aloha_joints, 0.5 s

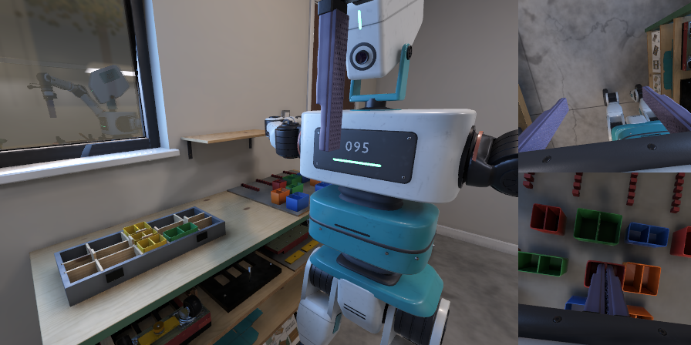R joints 85 127 91 67 -77 -97 -103, -448 -487 134, 0 -26 -97, -100 0 0, 2. L joints 153 22 -124 79 -36 100 -136, 414 150 413, 0 0 -100, 0 -100 0, 128. Torso joints 383. Base. Camera 633 196 443, -69 -68 -26, -70 72 -2
[2.662, 0.391, -2.163, 1.380, -0.621, 1.750, -2.377, 1.00, 1.491, 2.219, 1.584, 1.177, -1.337, -1.698, -1.803, 0.01, 0.383, 0.000, 0.000, 0.000]

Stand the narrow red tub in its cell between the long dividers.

[2.661, 0.391, -2.163, 1.380, -0.621, 1.750, -2.377, 1.00, 1.485, 1.830, 1.550, 1.702, -1.362, -1.768, -1.928, 0.00, 0.383, 0.000, 0.000, 0.000]
